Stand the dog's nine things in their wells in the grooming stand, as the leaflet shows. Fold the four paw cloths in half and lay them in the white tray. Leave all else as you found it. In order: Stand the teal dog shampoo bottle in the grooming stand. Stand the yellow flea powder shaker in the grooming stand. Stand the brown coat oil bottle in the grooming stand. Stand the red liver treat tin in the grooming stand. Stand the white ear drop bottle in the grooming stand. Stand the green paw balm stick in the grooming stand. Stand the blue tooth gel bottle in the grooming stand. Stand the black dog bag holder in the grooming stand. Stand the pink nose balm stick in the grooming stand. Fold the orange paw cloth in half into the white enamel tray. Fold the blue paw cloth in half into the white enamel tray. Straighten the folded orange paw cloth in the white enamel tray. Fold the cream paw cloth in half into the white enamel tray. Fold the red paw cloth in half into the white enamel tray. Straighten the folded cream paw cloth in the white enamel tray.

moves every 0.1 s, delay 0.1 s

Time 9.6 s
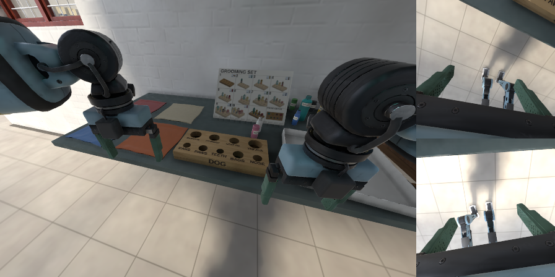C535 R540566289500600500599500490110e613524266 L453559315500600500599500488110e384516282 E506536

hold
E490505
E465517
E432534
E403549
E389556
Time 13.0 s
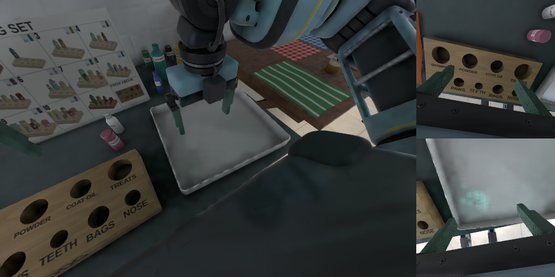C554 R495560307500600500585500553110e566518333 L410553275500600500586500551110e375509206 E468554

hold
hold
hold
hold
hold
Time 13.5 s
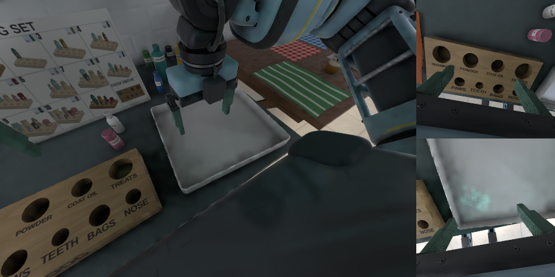C554 R495560307500600500585500553110e567518334 L410553275500600500586500551110e375510207 E468554

E507495
E529478
E557457
E579441
E580440
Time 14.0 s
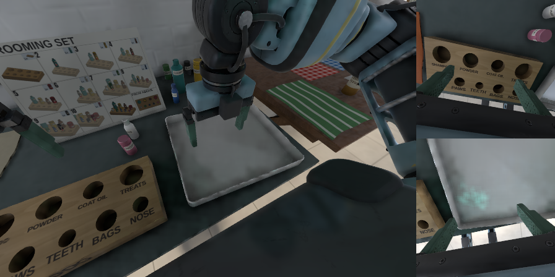C546 R509562304500600500594500535110e584521316 L420555289500600500594500534110e372512228 E480546

E559455
hold
hold
hold
hold
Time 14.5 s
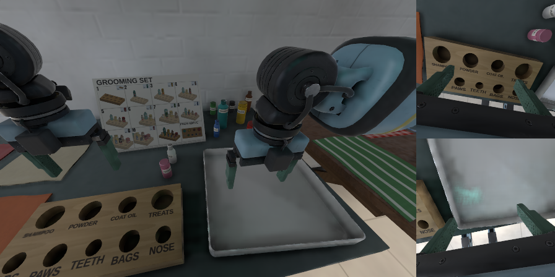C537 R524565298500600500599500515110e600524294 L433558302500600500599500514110e374515252 E491537

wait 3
B499499503
B497496510
B496492520
B494488530
B492485539
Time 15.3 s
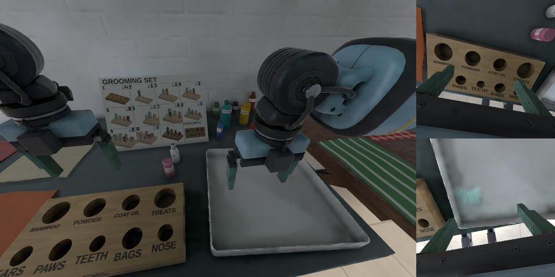C537 R524565298500600500599500515110e599524295 L433558302500600500599500514110e374515250 E491537

B491481547
B489478555
B488476562
B487474567
B487471572
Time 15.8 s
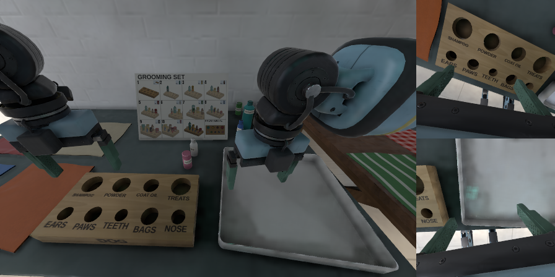C537 R524565298500600500599500515110e599524296 L433558302500600500599500514110e374515248 E491537

B486470576
B485469578
B485468579
B485468580
B486468579
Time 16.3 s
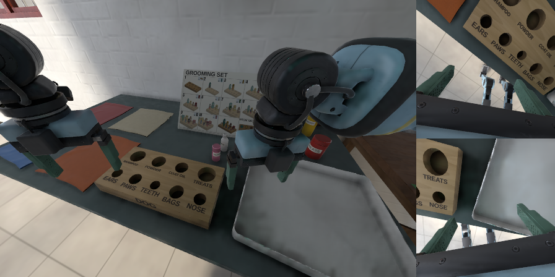C536 R524565298500600500599500515110e599524297 L433558302500600500599500514110e374515248 E491537

B486469577
B486471574
B487473569
B488475563
B489478557
